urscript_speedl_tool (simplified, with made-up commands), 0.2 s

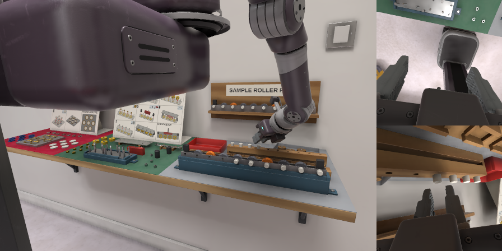R 255 243 747, -21 62 76, -96 0 -27, 22. L -305 15 715, 0 100 0, 91 0 -41, 94. Base. Camera 326, -1 24 97, 100 4 0

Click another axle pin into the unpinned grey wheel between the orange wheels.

right: speedl(in_tool([0.023, 0.000, 0.021, 0.00, 0.00, 0.00]), a=5)
right: rq_move(196)
left: speedl(in_tool([0.000, 0.000, 0.000, 0.00, 0.00, 0.00]), a=5)
left: rq_move(0)
set_base([0.000, 0.000, 0.00])
